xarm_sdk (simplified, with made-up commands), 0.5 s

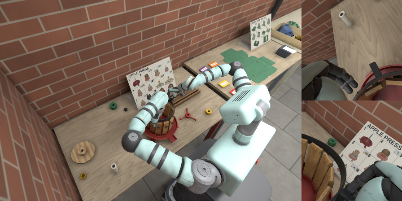R 525 -107 216, -5 26 -96, 99 11 -2, 7, tips 13 23 105, 19 43 106, 3 43 104. L 461 88 219, 14 -42 -90, 36 -82 44, 28, tips 12 -19 104, 18 -60 106, 4 -59 105. Base. Camera 79 527 1092, 46 -46 -76, -68 -73 3
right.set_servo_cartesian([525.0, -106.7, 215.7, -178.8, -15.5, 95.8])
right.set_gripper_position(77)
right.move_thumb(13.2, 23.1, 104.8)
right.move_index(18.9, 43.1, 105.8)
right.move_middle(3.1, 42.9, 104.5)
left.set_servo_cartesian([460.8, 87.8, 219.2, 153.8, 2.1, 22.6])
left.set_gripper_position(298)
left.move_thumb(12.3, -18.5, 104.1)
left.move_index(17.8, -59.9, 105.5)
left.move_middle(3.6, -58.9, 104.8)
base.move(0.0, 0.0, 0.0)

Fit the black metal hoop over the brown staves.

right.set_servo_cartesian([525.0, -106.8, 216.4, -179.0, -15.5, 95.9])
right.set_gripper_position(0)
right.move_thumb(13.3, 38.1, 100.8)
right.move_index(17.3, 34.4, 102.5)
right.move_middle(3.4, 40.1, 102.9)
left.set_servo_cartesian([461.2, 88.3, 281.9, 153.8, 2.1, 22.6])
left.move_thumb(12.5, -18.3, 104.1)
left.move_index(17.7, -60.0, 105.1)
left.move_middle(2.9, -58.4, 104.7)
base.move(0.0, -0.1, 0.0)
